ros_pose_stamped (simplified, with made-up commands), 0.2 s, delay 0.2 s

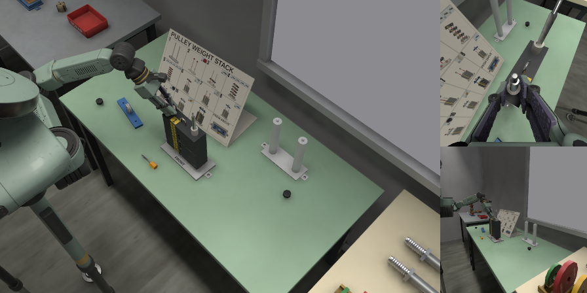R 627 10 244, 28 -49 -83, -87 -50 0, 22. Base. Camera 82 -828 1418, 39 42 -82, 72 -69 -1
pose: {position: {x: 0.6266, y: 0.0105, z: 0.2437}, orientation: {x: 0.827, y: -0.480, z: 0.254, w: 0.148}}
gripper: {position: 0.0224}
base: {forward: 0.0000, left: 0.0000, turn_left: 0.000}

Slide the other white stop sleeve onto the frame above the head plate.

pose: {position: {x: 0.6266, y: 0.0105, z: 0.2346}, orientation: {x: 0.827, y: -0.480, z: 0.254, w: 0.147}}
gripper: {position: 0.0000}
base: {forward: 0.0000, left: 0.0001, turn_left: 0.000}
